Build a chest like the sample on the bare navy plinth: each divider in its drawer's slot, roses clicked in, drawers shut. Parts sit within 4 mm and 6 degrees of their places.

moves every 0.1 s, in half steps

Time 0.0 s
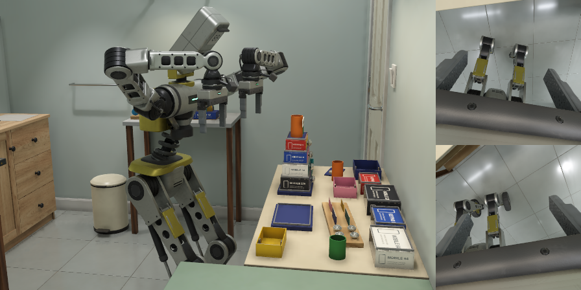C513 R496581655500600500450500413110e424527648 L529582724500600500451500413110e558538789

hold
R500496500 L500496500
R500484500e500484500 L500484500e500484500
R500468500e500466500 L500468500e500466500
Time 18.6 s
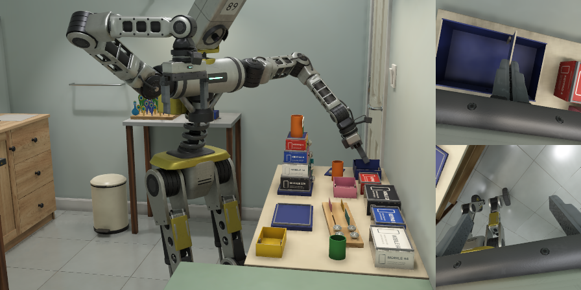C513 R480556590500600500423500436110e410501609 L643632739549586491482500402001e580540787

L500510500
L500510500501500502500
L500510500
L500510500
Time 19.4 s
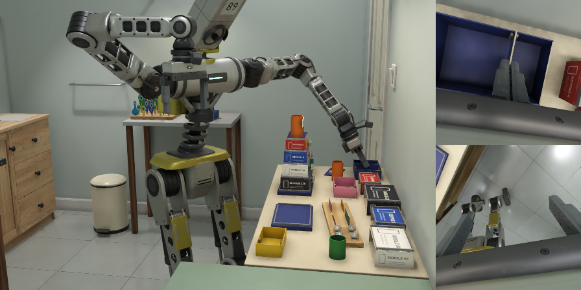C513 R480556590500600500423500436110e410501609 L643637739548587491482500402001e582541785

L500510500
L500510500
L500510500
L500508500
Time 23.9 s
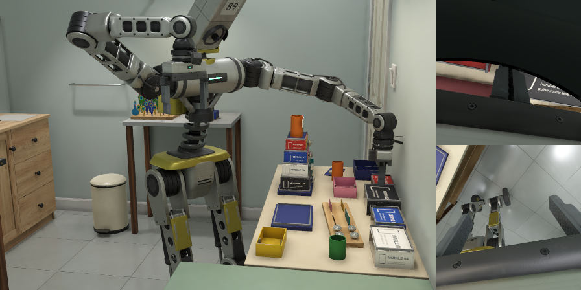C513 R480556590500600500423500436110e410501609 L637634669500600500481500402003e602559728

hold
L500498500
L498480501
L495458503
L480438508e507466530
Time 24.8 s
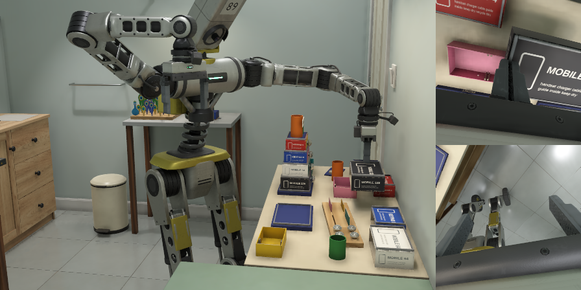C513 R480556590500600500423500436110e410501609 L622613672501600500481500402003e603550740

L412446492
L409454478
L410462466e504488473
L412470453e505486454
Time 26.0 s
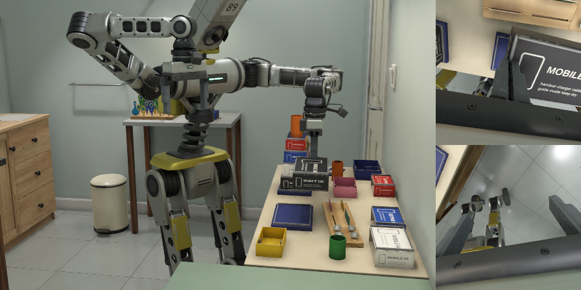C513 R480556590500600500423500436110e410501609 L574602637500600502482502402003e598548704

L443518417
L442524420
L439534426
L436540439
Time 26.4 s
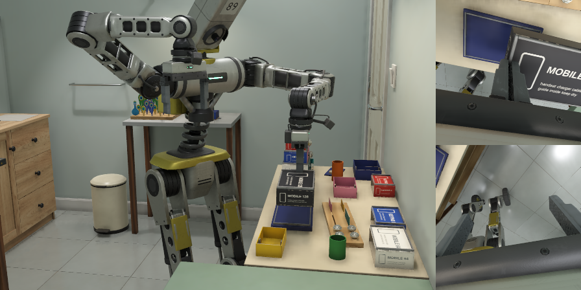C513 R480556590500600500423500436110e410501609 L559608618500600501482501402003e587550686

L436544452498500501500
L447540467
L460530480e475508477
L480516492e487504489
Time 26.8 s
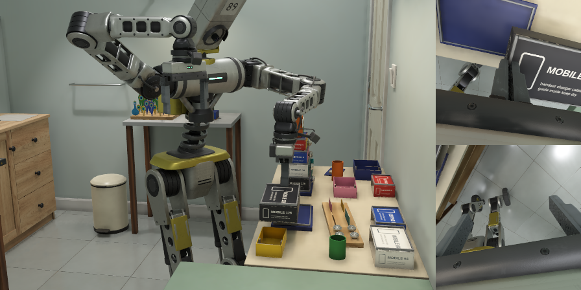C513 R480556590500600500423500436110e410501609 L549616612500600501482501402003e578554677

Le497504499
hold
hold
L508506523
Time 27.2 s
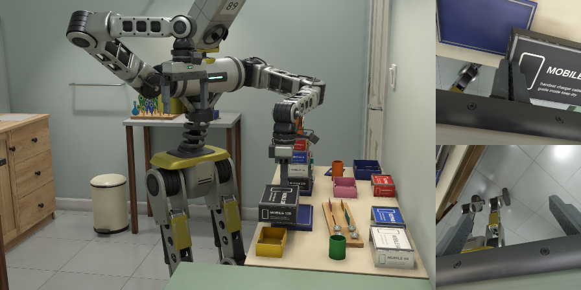C513 R480556590500600500423500436110e410501609 L548616612500600501482500402003e577555677

L519514549498500501500
L527520569496500502500
L529520577496500502500e556504568
L531518581497500499500
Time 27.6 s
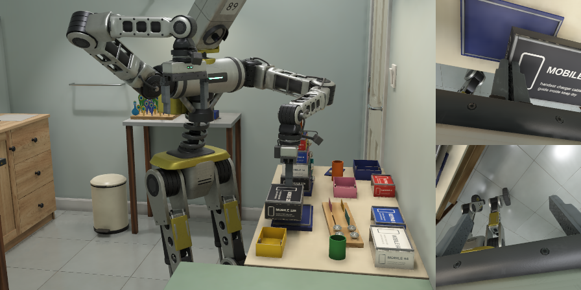C513 R480556590500600500423500436110e410501609 L554621627499600498482498402003e588556689

L531516581497498499500
L529518577498498501500
L526520567498500501500
L519526544498500501500
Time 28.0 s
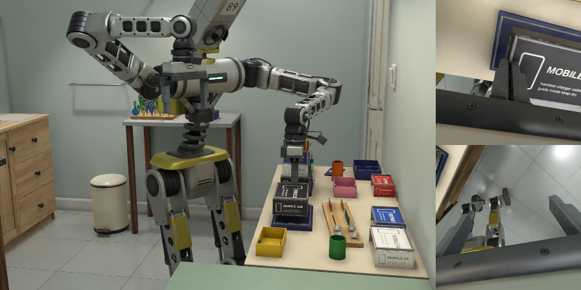C513 R480556590500600500423500436110e410501609 L561625643499600496483496402003e597558705

L509530522
L502528508
L501522502
L503512501
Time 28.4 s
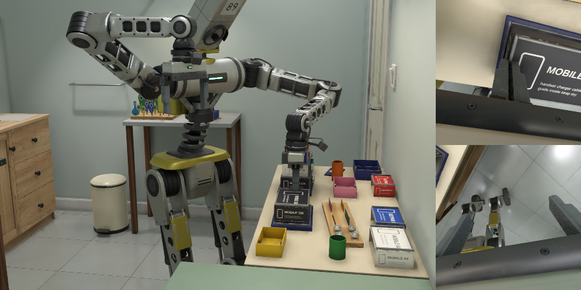C513 R480556590500600500423500436110e410501609 L561630645499600496483496402003e597561708

L504504503
L504500503
hold
L502498499504500500500
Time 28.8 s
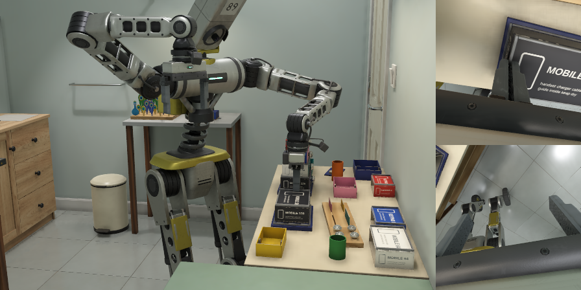C513 R480556590500600500423500436110e410501609 L562630645499600496483496402003e597561709

L501500497506500499500
hold
L499502498
L499504498500500500500
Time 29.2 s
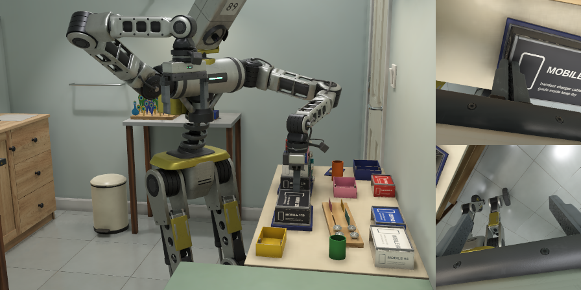C513 R480556590500600500423500436110e410501609 L562631645499600499483499401003e597561707

L497504499
hold
hold
L500502500500500500514
hold
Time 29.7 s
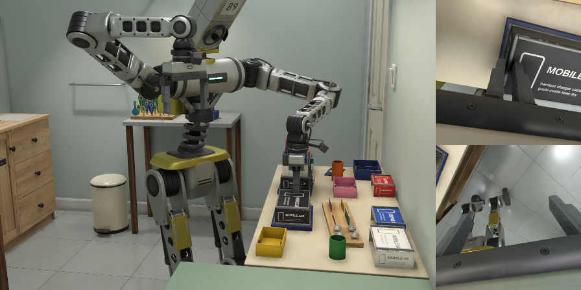C513 R480556590500600500423500436110e410501609 L562631645500600499483499401017e596561707

hold
hold
L500490500
L501472502e505480502
L516458510499500498500
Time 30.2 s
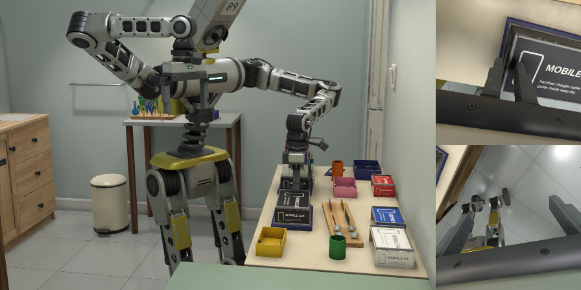C513 R480556590500600500423500436110e410501609 L562630645500600499483499401017e597559707

L536460522500500496500
L557470536499500494500
L576480546499500494500
L587488554500500491500
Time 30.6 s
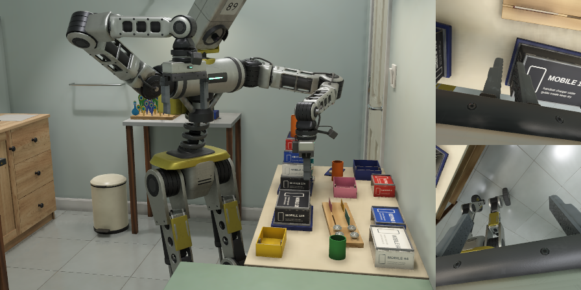C513 R480556590500600500423500436110e410501609 L574622652504600498483499401017e601554718

L589494557500500491500e513480577
L588498560500502491500e508480575
L585500564500502491500
L582500566499500489500
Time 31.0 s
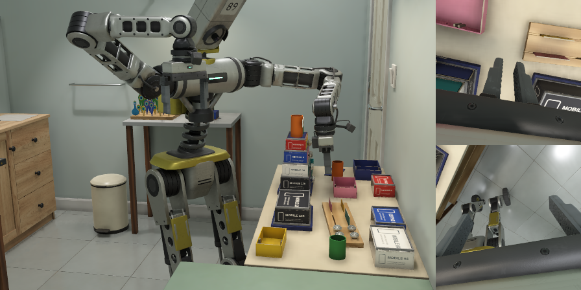C513 R480556590500600500423500436110e410501609 L593621665510599498482499402017e603551735

L581502568499500489500
L577502570499500489500
L575504574499500489500
L569504579499500489500
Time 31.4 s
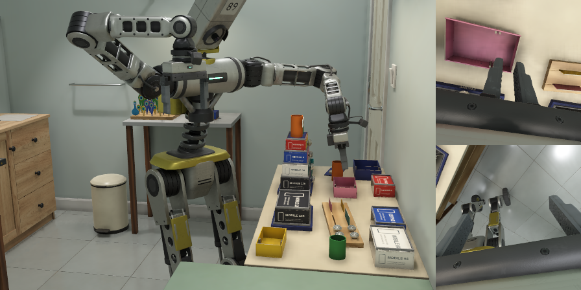C513 R480556590500600500423500436110e410501609 L608621678517598496482500402017e601549752

L564502584499500489500
L558502585499500489500
L551504588500500491500
L545506594500500491500
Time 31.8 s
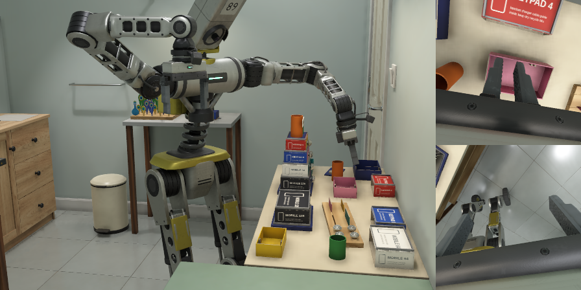C513 R480556590500600500423500436110e410501609 L623622699525597495482500402017e594546768

L535506597497500490500
L522510597498500492500
L512514595500500491500
L502518578e459488546
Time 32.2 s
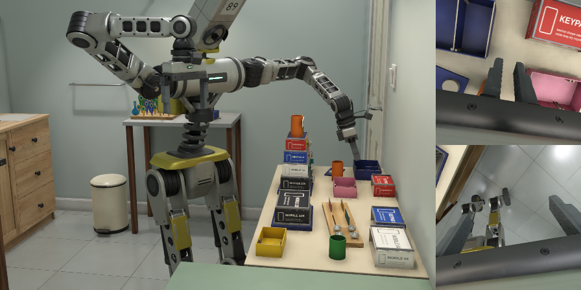C513 R480556590500600500423500436110e410501609 L629624720532595494482500402017e584542783

L496524552500500496500e475496529
L496520527
L498510510
hold
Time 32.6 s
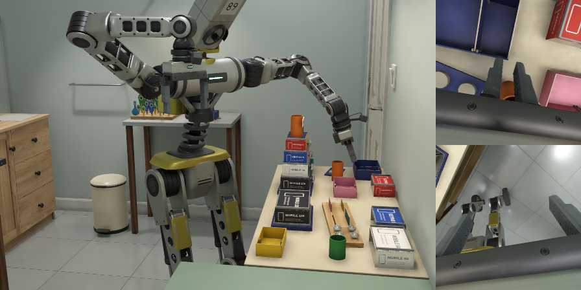C513 R480556590500600500423500436110e410501609 L628628728534594494481500402017e580541787

hold
hold
L512512496
L524524494
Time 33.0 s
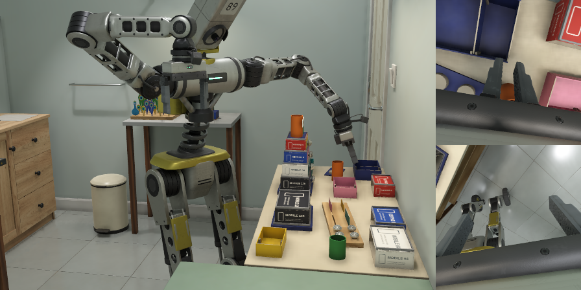C513 R479556590500600500423500436110e410501609 L630630727533594494482500402017e581542786

L527536495
L525540496
L514538497
L504532498
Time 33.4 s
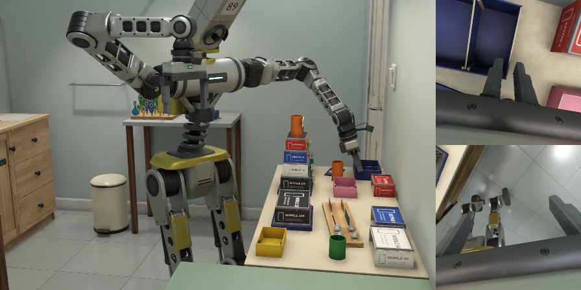C513 R480556590500600500423500436110e410501609 L634638726533594494482500402017e586544781

L500518500
hold
hold
hold
L500500500500500500483
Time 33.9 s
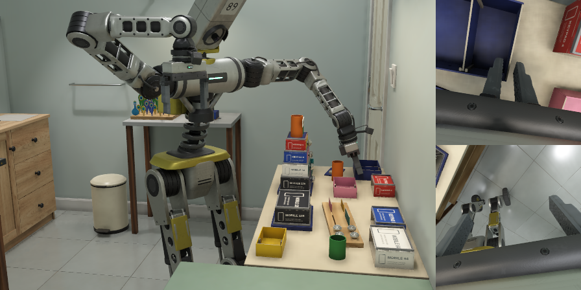C513 R480556590500600500423500436110e410501609 L634639726533594494482500402017e587544780

hold
hold
hold
L500488500
